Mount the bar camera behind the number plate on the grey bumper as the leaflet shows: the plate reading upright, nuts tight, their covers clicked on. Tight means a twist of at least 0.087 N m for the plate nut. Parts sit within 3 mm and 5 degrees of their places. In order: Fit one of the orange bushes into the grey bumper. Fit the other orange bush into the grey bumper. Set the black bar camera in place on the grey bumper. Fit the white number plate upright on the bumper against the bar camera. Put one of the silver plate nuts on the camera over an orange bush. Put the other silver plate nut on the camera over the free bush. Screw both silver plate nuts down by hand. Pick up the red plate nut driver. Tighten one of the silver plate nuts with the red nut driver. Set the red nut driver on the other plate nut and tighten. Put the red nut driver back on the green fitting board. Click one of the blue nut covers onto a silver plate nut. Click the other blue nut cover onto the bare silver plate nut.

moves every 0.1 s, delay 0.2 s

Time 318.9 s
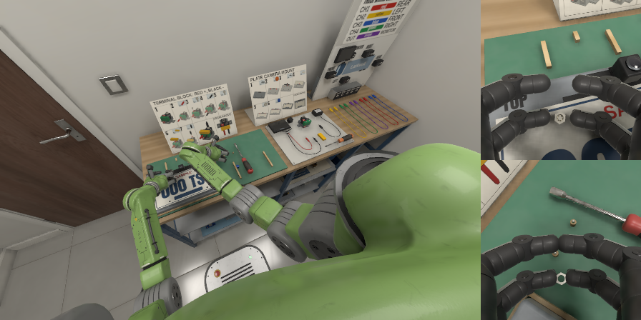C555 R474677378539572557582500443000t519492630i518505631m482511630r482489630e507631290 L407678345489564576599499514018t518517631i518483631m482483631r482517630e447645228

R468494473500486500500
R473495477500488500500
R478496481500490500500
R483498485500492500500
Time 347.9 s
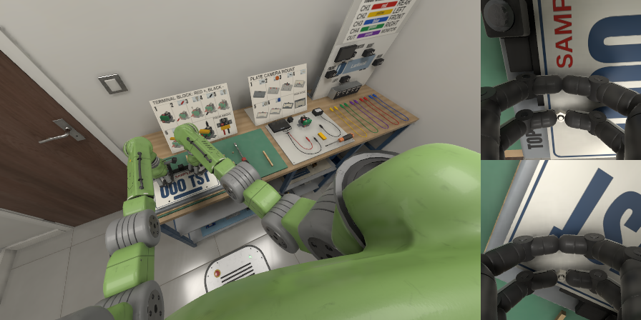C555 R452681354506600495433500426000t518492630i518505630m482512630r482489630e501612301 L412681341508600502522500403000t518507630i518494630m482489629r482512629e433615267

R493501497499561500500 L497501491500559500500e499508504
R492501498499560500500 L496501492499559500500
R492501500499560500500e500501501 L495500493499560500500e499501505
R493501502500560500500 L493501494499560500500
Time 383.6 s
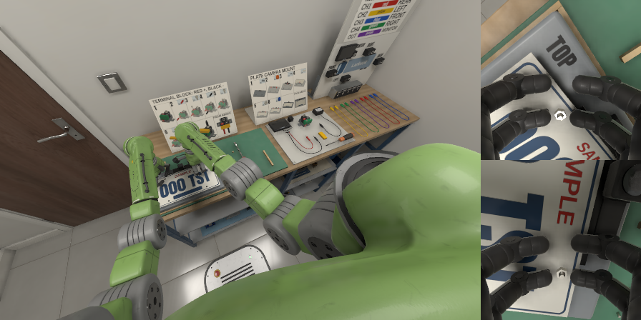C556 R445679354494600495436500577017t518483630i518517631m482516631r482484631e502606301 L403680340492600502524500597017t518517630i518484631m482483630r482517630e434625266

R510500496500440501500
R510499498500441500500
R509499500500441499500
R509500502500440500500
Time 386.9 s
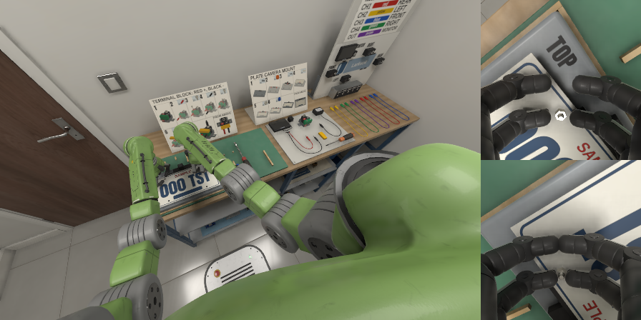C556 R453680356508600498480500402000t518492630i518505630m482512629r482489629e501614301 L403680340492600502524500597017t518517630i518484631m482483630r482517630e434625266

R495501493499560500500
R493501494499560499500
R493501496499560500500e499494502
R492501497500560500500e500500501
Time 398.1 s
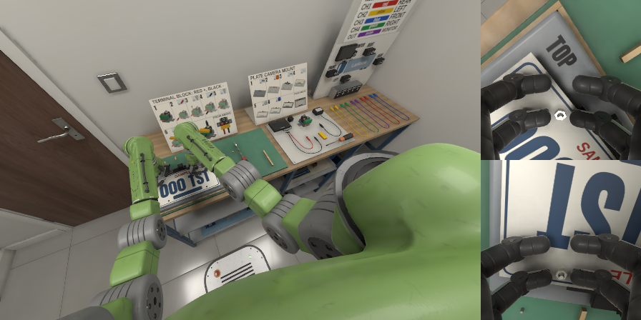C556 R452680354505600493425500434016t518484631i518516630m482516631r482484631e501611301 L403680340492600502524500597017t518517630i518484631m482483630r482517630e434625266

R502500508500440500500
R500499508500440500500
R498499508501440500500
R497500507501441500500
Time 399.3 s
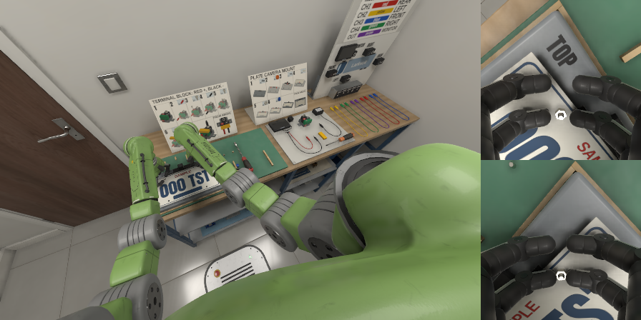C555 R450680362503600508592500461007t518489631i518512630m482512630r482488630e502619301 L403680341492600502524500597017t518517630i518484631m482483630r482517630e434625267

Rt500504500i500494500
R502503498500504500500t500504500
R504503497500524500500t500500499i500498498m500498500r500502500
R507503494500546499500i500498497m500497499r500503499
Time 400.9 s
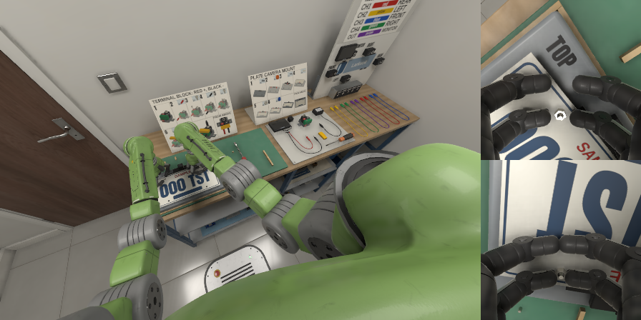C555 R451680353504600493414500449000t518492630i518506630m482511629r482488629e501609302 L403680341492600502524500597017t518517630i518484631m482483630r482517630e434625266

R493502500499561500500
R493502501499561500500
R494502503499561500500
R495502504500561500500
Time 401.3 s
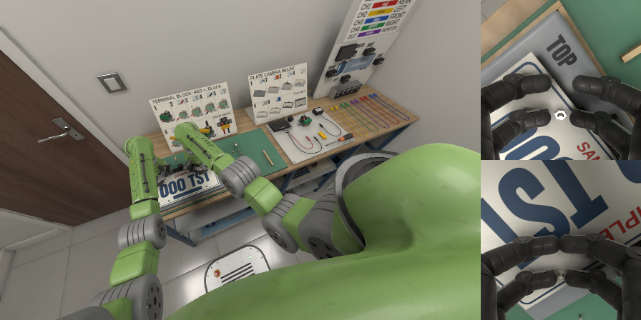C555 R447680353497600492405500531000t518492630i518506630m482511629r482488629e501605302 L403680341492600502524500597017t518517630i518484631m482483630r482517630e434625267

R497502506500561500500
R498502507500561500500
R500502507500561500500
R501502507500561501500
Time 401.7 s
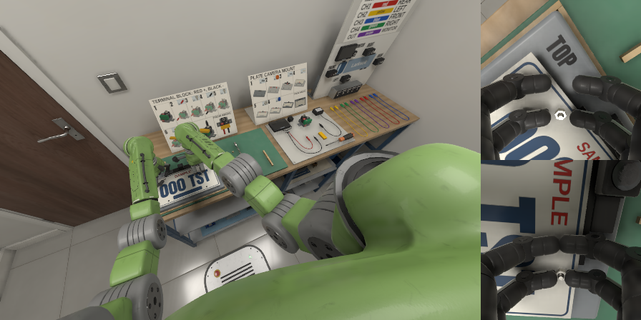C555 R444680355492600497460500592000t518492630i518506630m482511629r482488629e501602302 L403680341492600502524500597017t518517630i518484631m482483630r482517630e434625267

R503503507500561501500
R506503507500562500500
R508502505500562500500
R509503504500557500500
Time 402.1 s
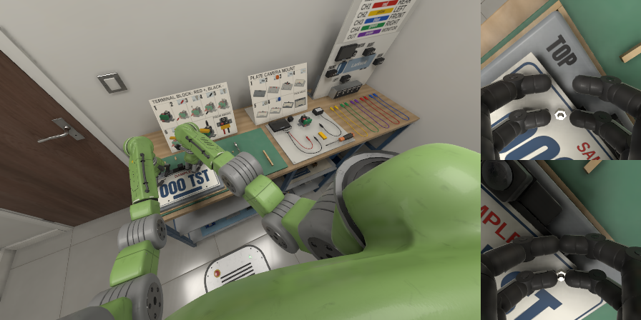C555 R444680359492600504543500590000t518492630i518506630m482511629r482489629e501601302 L403680341492600502524500597017t518517630i518484631m482483630r482517630e434625267

R506503501500537500500
R504502499500516500500
R502500498t500498500i500501500m500499500r500501500
R502498498t500494500i500507500m500503501r500497501
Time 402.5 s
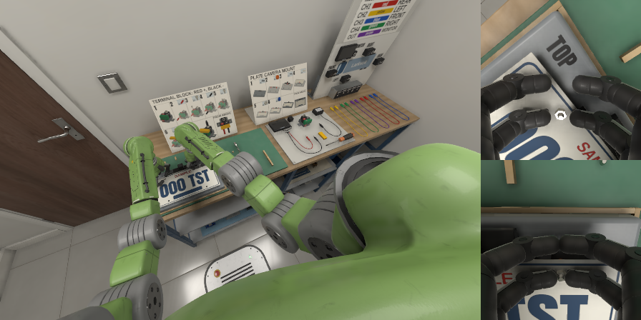C555 R447680362497600508592500539000t518492630i518506630m482511629r482489629e501601302 L403680341492600502524500597017t518517630i518484631m482483630r482517630e434625267

R501498499500501500500t500492501i500510501m500505501r500495501
Rm500505501r500495501
R501499499
R501499498500497500500
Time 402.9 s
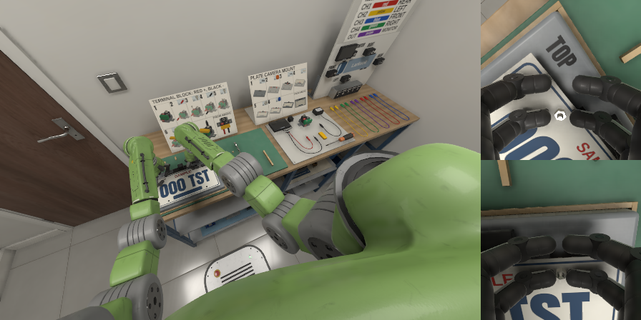C556 R447680361497600507593500536008t518487630i518511630m482513630r482486630e501601301 L403680340492600502524500597017t518517630i518484631m482483630r482517630e434625266

R498499497500478500500
R496499495500458500500
R495499494500447500500
R496500493500445501500
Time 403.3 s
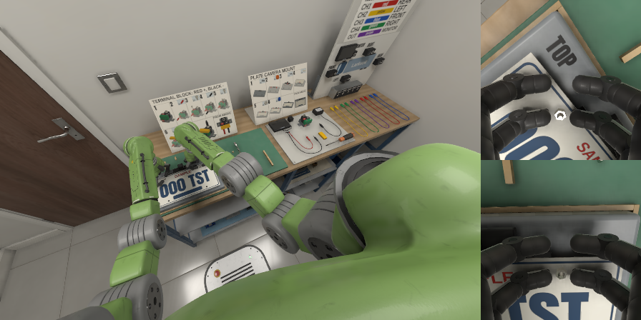C556 R446680361496600507589500547016t518484631i518516631m482516631r482483631e501601301 L403680340492600502524500597017t518517630i518484631m482483630r482517630e434625266

R497499492500444501500
R499499491500444501500
R501499491500445500500
R502500491500445500500
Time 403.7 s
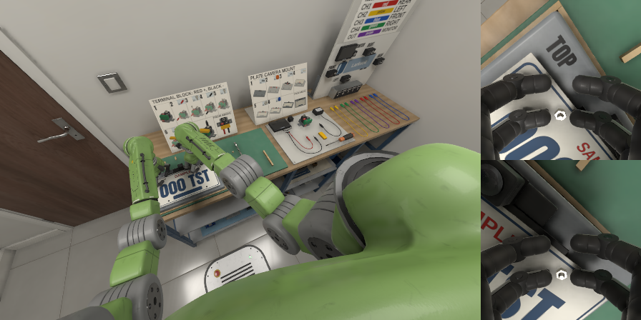C556 R444680358492600502531500595016t518484631i518516631m482516630r482483631e502603301 L403680340492600502524500597017t518517630i518484631m482483630r482517630e434625266

R503500491500444500500
R505499492500444501500
R507499493499445500500
R507500494499448500500t500505500i500497500m500497500r500503500
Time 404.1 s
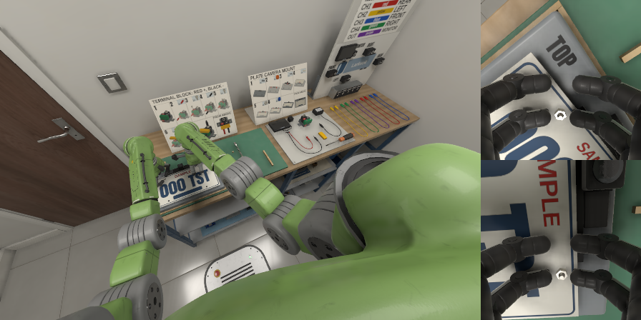C556 R444680355493600496454500589016t518484631i518516631m482516630r482483630e502605301 L403680340492600502524500597017t518517630i518484631m482483630r482517630e434625266

R505502496500466500500t500507500i500495500m500495500r500505500
R503504498i500495500
Rt501504499i500495499m500495500r500505500
Rt501503500i500495500m500496501r500504501
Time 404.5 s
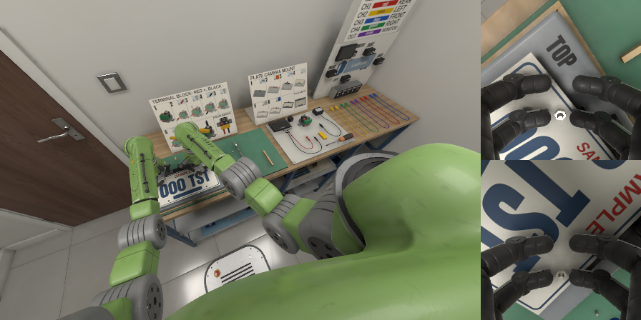C556 R447680353496600492409500540010t518488631i518514631m482514630r482485630e501607301 L403680340492600502524500597017t518517630i518484631m482483630r482517630e434625266

Rt500503500i500495500m500501501r500499501
Rt500503500i500495500
R501504499499504500500t500500499i500499499m500498499r500502499
R499503500499522500500t500501498i500496497m500494498r500506498
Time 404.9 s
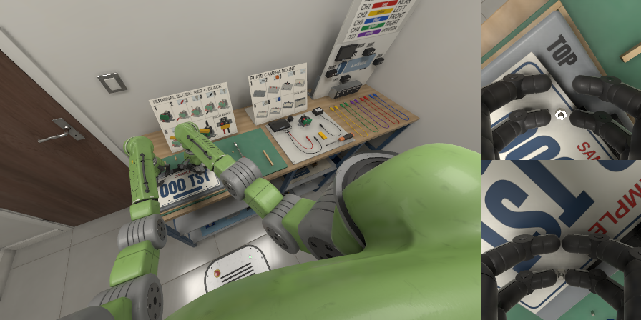C555 R446680353497600492408500539000t519493631i518508631m482511631r482488630e501607302 L403680341492600502524500597017t518517630i518484631m482483630r482517630e434625267

R497503502499543500500t500500498i500498498m500496499r500504499
R496503504500555500500t500502498i500496497m500495498r500505498
R496503505500557500500t500500499i500499499m500497499r500503499
R498502506500557500500m500497500r500503500
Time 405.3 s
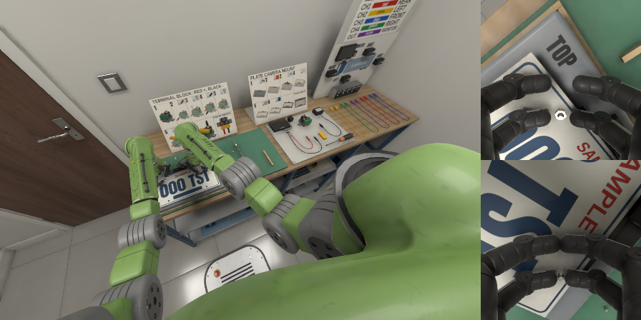C555 R445680354495600493422500563000t519493630i518506630m482511630r482489629e501606302 L403680341492600502524500597017t518517630i518484631m482483630r482517630e434625267

R500502507499557500500r500503500
R501503507500557501500t500501500
R503503507500557500500t500502499i500497498m500495498r500505498
R504503506500557500500m500495498
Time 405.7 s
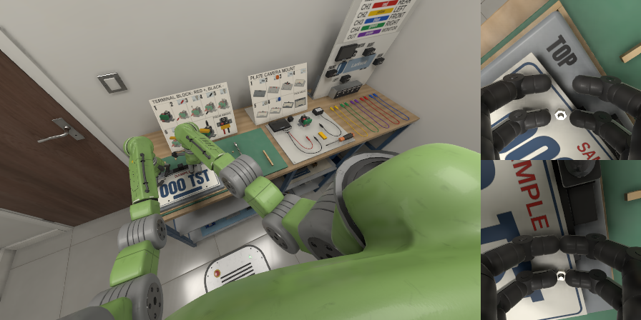C555 R444680357492600499490500600000t519492629i518506629m482511630r482488630e501603302 L403680341492600502524500597017t518517630i518484631m482483630r482517630e434625267

R506503506500557500500t500501500i500499500m500497500r500503500
R507502505501557500500m500497500
R508503503501554500500
R506503501500535500500r500503499
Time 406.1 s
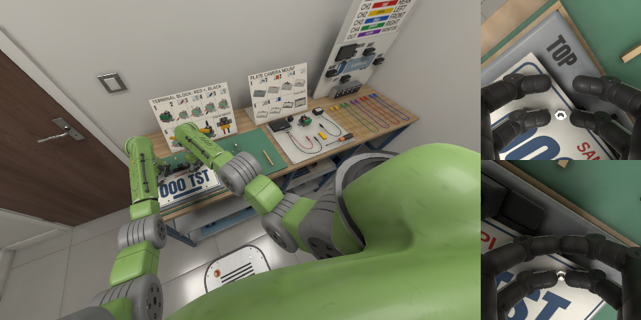C555 R445680360494600505564500577000t519493629i518506629m482511630r482489630e501600302 L403680341492600502524500597017t518517630i518484631m482483630r482517630e434625267

R503503500500515500500i500499499
R501501500t500498500i500502500m500499500r500501500
R501499499t500494500i500506500m500503500r500498500
R501498499t500491501i500509501m500505501r500495501
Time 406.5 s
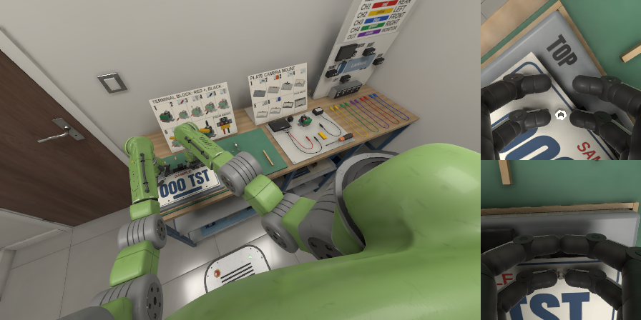C555 R447680361497600507593500537000t519493630i518506630m482511630r482489630e500600302 L403680341492600502524500597017t518517630i518484631m482483630r482517630e434625267

Ri500508501m500505501
hold
Rm500502500
hold
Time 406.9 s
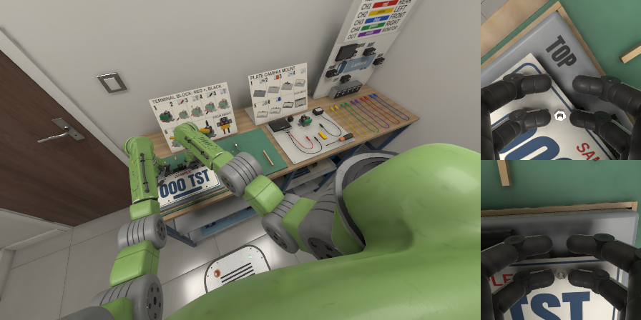C556 R447680361497600507593500536013t519485631i518514630m482515631r482485630e501600301 L403680340492600502524500597017t518517630i518484631m482483630r482517630e434625266

hold
R498500498500477501500
R495499495500453501500
R495499493500441500500
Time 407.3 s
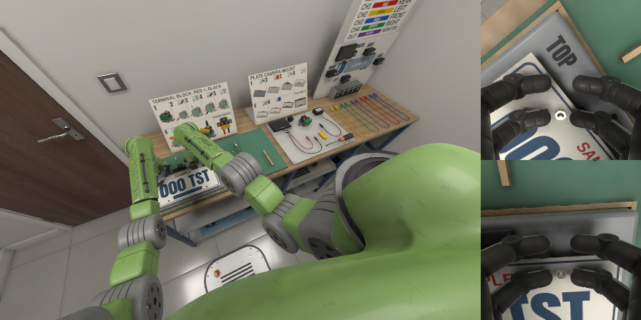C556 R447679361497600508592500538017t519483631i518516631m482517631r482484631e501600301 L403680340492600502524500597017t518517630i518484631m482483630r482517630e434625266

R496500492500440500500
R497499491500441501500
R499499491500440501500
R502500490500440500500
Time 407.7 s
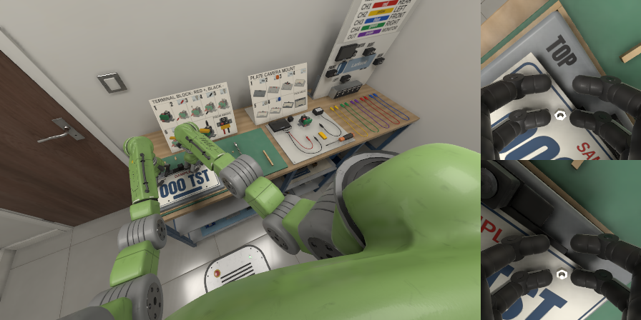C556 R444680359493600503545500589017t519483631i518516631m482517631r482484631e501603301 L403680340492600502524500597017t518517630i518484631m482483630r482517630e434625266

R503499491500440500500
R505499491500441500500
R506499492500441500500
R508500493499440500500
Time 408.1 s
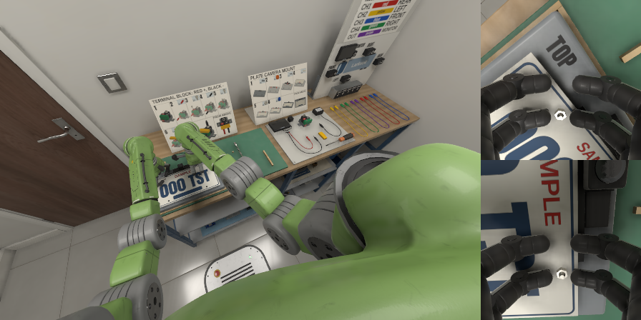C556 R445679355493600496453500588017t519483631i518516631m482517631r482484631e502605301 L403680340492600502524500597017t518517630i518484631m482483630r482517630e434625266

R508499495499440500500
R509499497500441500500
R510500498500441501500
R510500500500440500500
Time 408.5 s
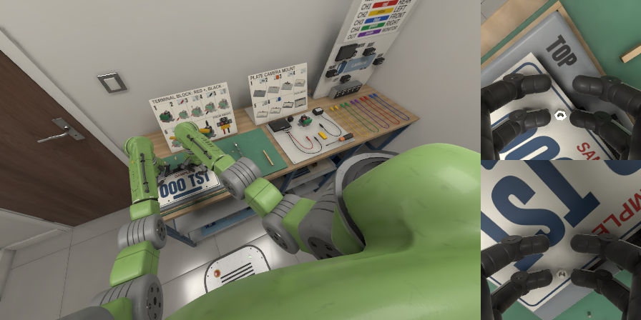C556 R447679352498600491403500523017t519483631i518516631m482517631r482484631e501607302 L403680340492600502524500597017t518517630i518484631m482483630r482517630e434625266

R510500502500440500500
R508499504500441500500
R507499505500441500500
R506500506500440500500
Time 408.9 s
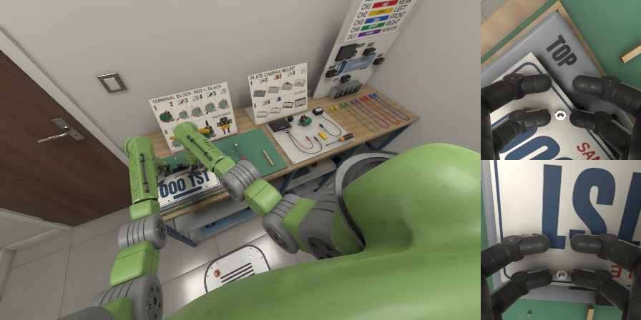C556 R451680353505600493418500442017t519483631i518516631m482517631r482484631e501610301 L403680340492600502524500597017t518517630i518484631m482483630r482517630e434625266

R504500507500440500500
R502499508500440500500
R500499508501441500500
R499499508501441500500
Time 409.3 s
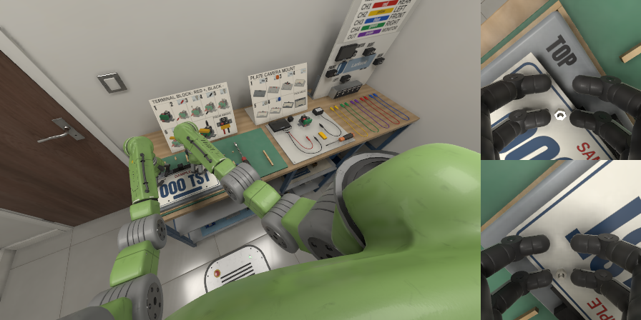C556 R453680356509600498490499401017t519483631i518516631m482517630r482484630e501613301 L403680340492600502524500597017t518517630i518484631m482483630r482517630e434625266

R497500506500440500500
R495500505500440500500
R495500504500444501500t500504500i500497500m500497500r500503500
R497500502501464501500t500506500i500495500m500495500r500505500
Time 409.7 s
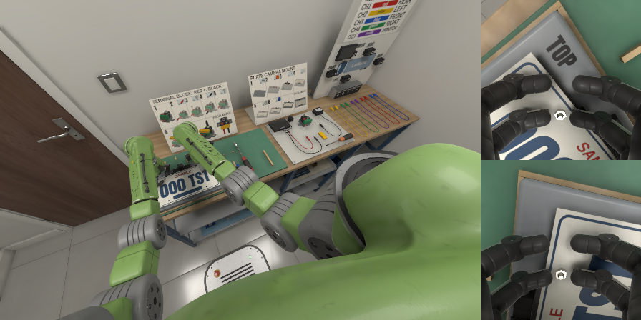C556 R452680360507600505568499426017t519483631i518516631m482517630r482484631e501617301 L403680340492600502524500597017t518517630i518484631m482483630r482517630e434625266

R499501501i500495500
R501501499500498500500t500504500i500495500m500495500r500505500
R501501499t500503500i500495500m500500501r500500501
Rt500503500i500495500m500501500r500499500
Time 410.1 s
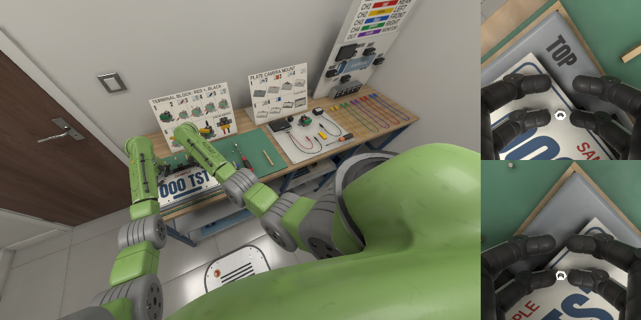C555 R450680361503600508592500461007t519489631i518512631m482514630r482488630e502619300 L403680340492600502524500597017t518517630i518484631m482483630r482517630e434625266

Rt500504500i500495500r500499500
R502501499500504500500t500504499i500496499
R504500497500524500500t500500499i500499499m500499500r500501500
R507500495500545500500t500500498i500497498m500497499r500503499
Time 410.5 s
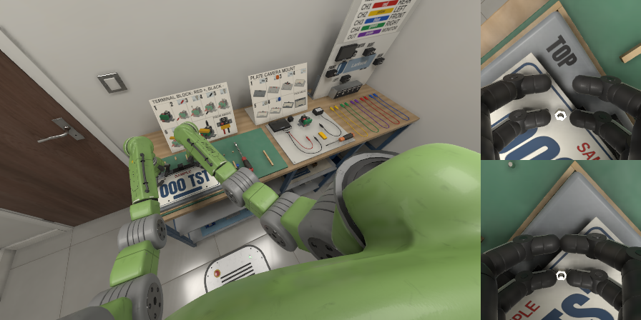C555 R450680361503600507592500461000t519493631i518507631m482512630r482488630e502619301 L403680341492600502524500597017t518517630i518484631m482483630r482517630e434625266

R507500492500557499500
R507500491500560499500t500503498i500495497m500495498r500505498
R505500491500560499500t500502499i500497498m500498499r500503499
R503500491500560500500i500498499m500498500
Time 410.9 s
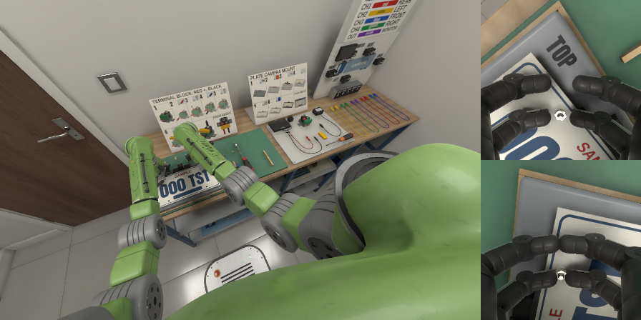C556 R452680359507600504551499414000t519492630i518506630m482511629r482489630e502617301 L403680340492600502524500597017t518517630i518484631m482483630r482517630e434625266

R501500490500559500500 L501499499
R499500490500559500500
R498501491500560499500
R496501492499560499500
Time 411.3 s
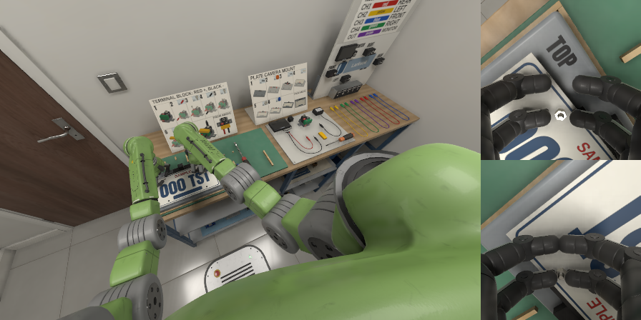C556 R453680356508600497470500405000t519493630i518505630m482511630r482489630e501613301 L403680340492600502524500597017t518517630i518484631m482483630r482517630e434625266

R494500493499560500500
R493501495500560500500
R492501498500560500500
R492501499500560500500
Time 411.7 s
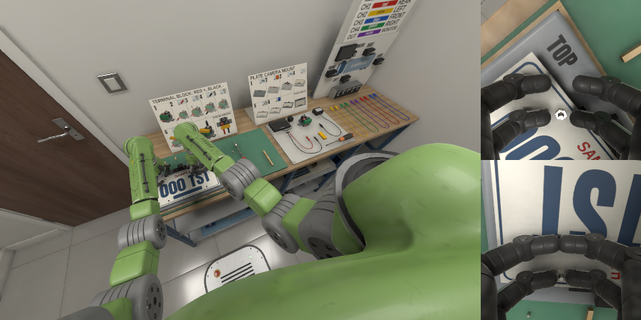C555 R450680353504600492408500460000t519493630i518505630m482511630r482489630e501609302 L403680341492600502524500597017t518517630i518484631m482483630r482517630e434625267

R492500501500560500500
R493500503500560500500
R494501505500559501500m500497499
R495501506500560501500
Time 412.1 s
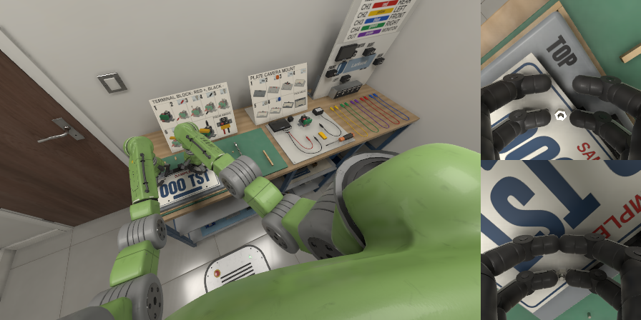C555 R447680353497600492409501542000t519493630i518505630m482512630r482489629e501605302 L403680341492600502524500597017t518517630i518484631m482483630r482517630e434625267

R497501506500560501500t500501500
R498501508500560500500
R500501508500560500500
R501501508500560500500t500501499
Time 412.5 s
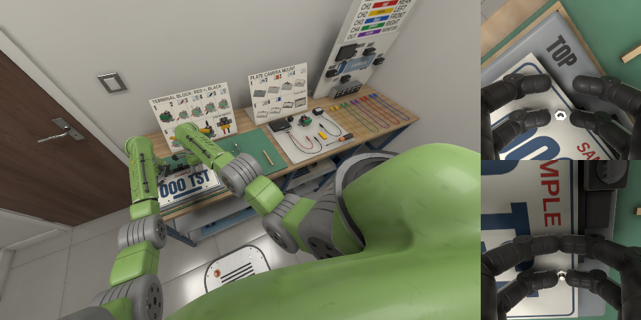C556 R444680356492600497472500596000t519492630i518505630m482512630r482489629e501602302 L403680340492600502524500597017t518517630i518484631m482483630r482517630e434625266

R504501508500559500500
R505501507501559500500
R507501506501560500500
R507500504501556500500
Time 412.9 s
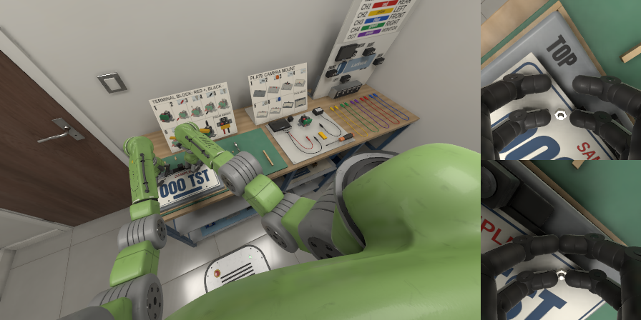C555 R445680359493600503553501585000t519492630i518505630m482511629r482489629e501600302 L403680341492600502524500597017t518517630i518484631m482483630r482517630e434625266

R505501502501536500500
R503500501501515500500
R501499500t500499500i500501499m500499500r500501500
R501498500t500495500i500507500m500503500r500498500
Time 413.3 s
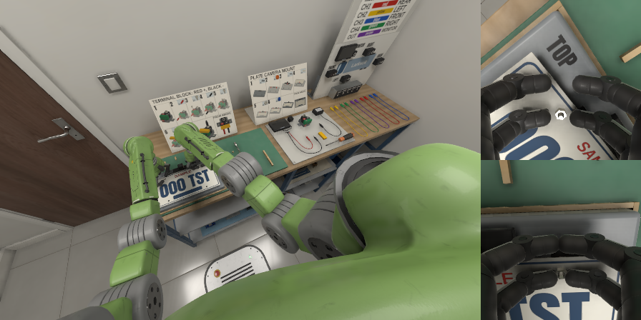C555 R447680361497600508593500537000t519492630i518505630m482511630r482489629e501600302 L403680341492600502524500597017t518517630i518484631m482483630r482517630e434625267

Rt500492501i500510501m500505501r500495501
Ri500509501m500505501r500495501
Rt500496500
R500499499500496501500i500503500
